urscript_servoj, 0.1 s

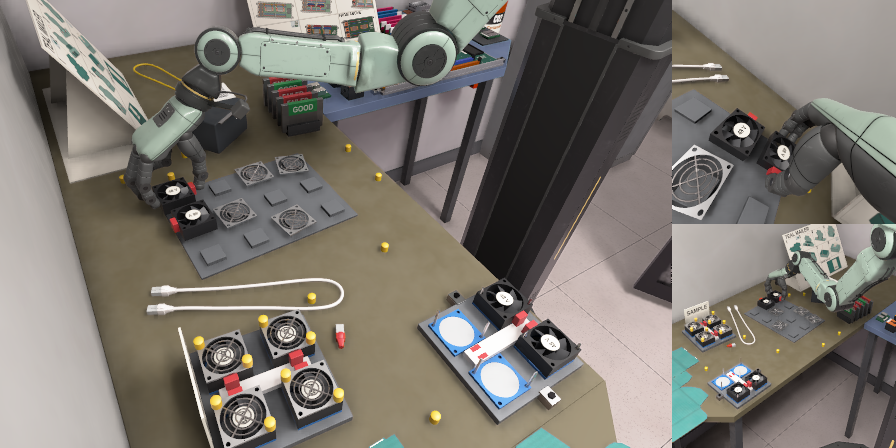R joints 31 29 67 18 -63 -30, 693 -287 40, 0 0 -100, 100 -8 0, 66, tips 19 13 149, 31 98 150, 9 98 150, -13 49 79. Torso joints 745. Base. Camera 889 398 594, -48 -55 -69, -79 61 5
servoj([0.5455, 0.5025, 1.1717, 0.3089, -1.1025, -0.5195])
rq_move(109)
set_thumb([0.019, 0.013, 0.149])
set_index([0.031, 0.098, 0.150])
set_middle([0.009, 0.098, 0.150])
set_ring([-0.013, 0.049, 0.079])
set_torso([0.745])
set_base([0.000, 0.000, 0.0000])

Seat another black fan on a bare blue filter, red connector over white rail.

rq_move(147)
set_thumb([0.021, 0.038, 0.146])
set_index([0.030, 0.087, 0.149])
set_middle([0.008, 0.087, 0.148])
set_ring([-0.013, 0.049, 0.076])
